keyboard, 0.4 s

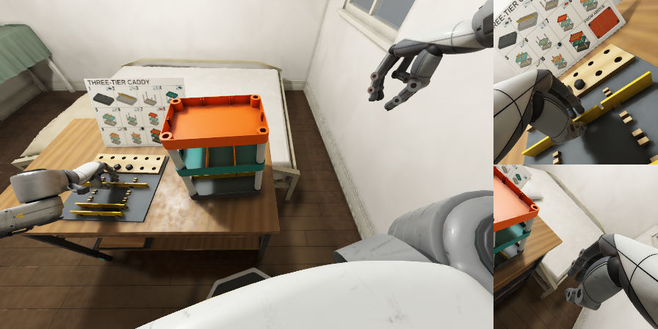R 292 206 340, -1 100 1, -28 -1 96, 19, tips 16 33 134, 26 68 135, 6 68 136, -10 43 71. L -530 588 372, 0 99 10, -2 10 -99, 13, tips 16 -36 134, 25 -65 135, 7 -65 135, -11 -44 71. Base. Head -17 52. Camera 626, 0 79 62, 100 0 0

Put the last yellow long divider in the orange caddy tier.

L> f3 w1 x3 thumb 0 -2 0 index 0 3 0 middle 0 3 0
